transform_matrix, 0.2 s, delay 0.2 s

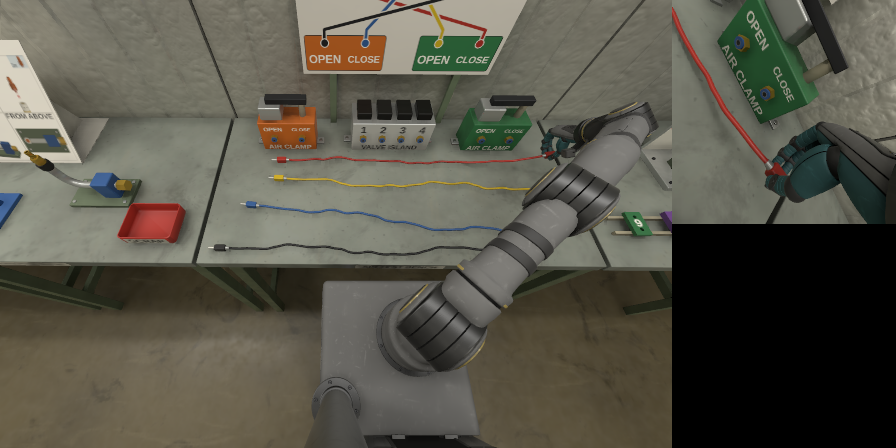R 523 -432 58, -2 -23 -97, 99 14 -5, 10, tips 13 28 104, 18 50 105, 4 50 105. Base. Head 0 62. Camera 4 158 618, 47 0 -88, 0 -100 0
matrix: -0.150 0.988 -0.015 0.523 0.964 0.143 -0.226 -0.432 -0.221 -0.049 -0.974 0.058; gripper: 0.010; thumb: 0.013 0.028 0.104; index: 0.018 0.050 0.105; middle: 0.004 0.050 0.105
base: 0.000 0.000 0.000
head: 0.001 1.083

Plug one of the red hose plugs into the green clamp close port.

matrix: -0.437 0.897 -0.062 0.505 0.850 0.389 -0.356 -0.412 -0.295 -0.209 -0.932 0.084; gripper: 0.000; thumb: 0.014 0.043 0.098; index: 0.017 0.039 0.101; middle: 0.004 0.044 0.103
head: 0.000 1.082
